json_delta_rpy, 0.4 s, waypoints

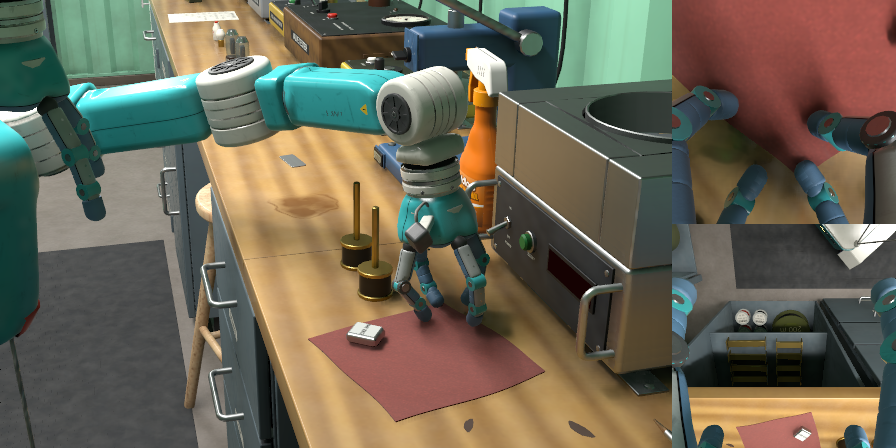R 455 -65 1086, 0 0 -100, 0 100 0, 126, tips 0 -73 123, 72 0 123, 0 72 123, -72 0 123. L 684 265 895, 16 1 -99, -49 -87 -9, 40, tips 0 28 122, 45 0 123, 0 -25 123, -19 0 122. Camera 1034 -528 1345, -48 79 -38, 85 52 -1

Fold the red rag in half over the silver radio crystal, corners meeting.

{"right": {"position": {"x": 0.3, "y": 0.0, "z": -0.1}}, "left": {"position": {"x": -15.1, "y": 10.8, "z": -4.1}, "rotation": {"roll": 0.0, "pitch": 6.2, "yaw": 8.9}, "grip": 0.33, "thumb": {"thumb_x": 0.0, "thumb_y": 1.7, "thumb_z": 1.1}, "index": {"index_x": 0.1, "index_y": 0.0, "index_z": -0.4}, "middle": {"middle_x": 0.0, "middle_y": -0.1, "middle_z": 0.0}, "ring": {"ring_x": -1.0, "ring_y": 0.0, "ring_z": 0.5}}}
